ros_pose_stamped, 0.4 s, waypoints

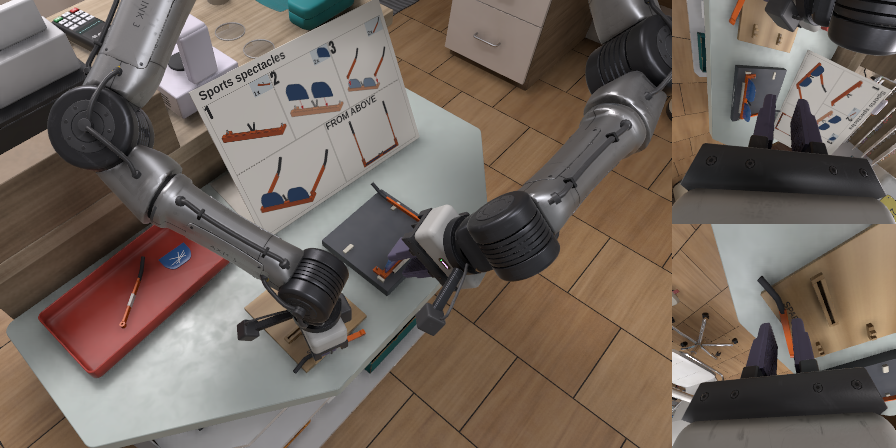R 469 -257 51, 0 0 -100, -99 -15 0, 20. L 463 -124 222, -49 -42 -77, -59 -49 64, 21. Base. Camera 801 -312 807, -58 15 -80, 28 96 -2
right_pose: {position: {x: 0.4690, y: -0.2573, z: 0.0507}, orientation: {x: -0.759, y: 0.651, z: 0.000, w: 0.000}}
right_gripper: {position: 0.0202}
left_pose: {position: {x: 0.4629, y: -0.1242, z: 0.2223}, orientation: {x: 0.852, y: -0.396, z: -0.143, w: 0.310}}
left_gripper: {position: 0.0208}
base: {forward: 0.0000, left: 0.0000, turn_left: 0.000}

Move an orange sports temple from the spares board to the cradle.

right_pose: {position: {x: 0.4681, y: -0.2560, z: 0.0206}, orientation: {x: -0.757, y: 0.654, z: 0.000, w: 0.001}}
right_gripper: {position: 0.0162}
left_pose: {position: {x: 0.4628, y: -0.1240, z: 0.2223}, orientation: {x: 0.853, y: -0.396, z: -0.143, w: 0.310}}
base: {forward: 0.0001, left: 0.0000, turn_left: 0.000}
